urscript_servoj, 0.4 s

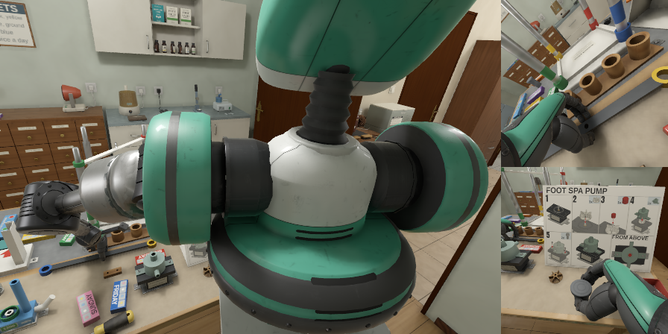R joints 39 44 -100 111 -16 -37 122, 295 20 97, -7 57 -82, 99 12 -1, 20, tips 16 28 124, 24 63 125, 6 63 125, -10 43 56, -22 42 51. L joints 40 60 -87 54 55 -8 47, 444 543 19, 0 0 -100, -95 -31 0, 26, tips 15 -26 125, 23 -68 126, 6 -65 125, -10 -40 66, -21 -39 60. Torso joints 417. Base. Camera -332 172 772, 88 -18 -44, -16 -98 8
servoj([0.6831, 0.7659, -1.7371, 1.9376, -0.2874, -0.6429, 2.1360]) # right
rq_move(202) # right
set_thumb([0.016, 0.028, 0.124]) # right
set_index([0.024, 0.063, 0.125]) # right
set_middle([0.006, 0.063, 0.125]) # right
set_ring([-0.010, 0.043, 0.056]) # right
set_little([-0.022, 0.042, 0.051]) # right
servoj([0.7033, 1.0477, -1.5196, 0.9358, 0.9513, -0.1339, 0.8288]) # left
rq_move(187) # left
set_thumb([0.015, -0.026, 0.125]) # left
set_index([0.023, -0.068, 0.126]) # left
set_middle([0.006, -0.065, 0.125]) # left
set_ring([-0.010, -0.040, 0.066]) # left
set_little([-0.021, -0.039, 0.060]) # left
set_torso([0.417])
set_base([0.000, 0.000, 0.0000])

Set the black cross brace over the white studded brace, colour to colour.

servoj([0.6846, 0.7650, -1.7374, 1.9368, -0.2850, -0.6431, 2.1350]) # right
rq_move(242) # right
set_thumb([0.018, 0.046, 0.118]) # right
set_index([0.022, 0.053, 0.122]) # right
set_middle([0.005, 0.054, 0.121]) # right
set_little([-0.022, 0.042, 0.050]) # right
servoj([0.7256, 1.0508, -1.5522, 0.9423, 0.9959, -0.1406, 0.8049]) # left
rq_move(243) # left
set_thumb([0.015, -0.031, 0.124]) # left
set_index([0.024, -0.060, 0.125]) # left
set_middle([0.007, -0.061, 0.125]) # left
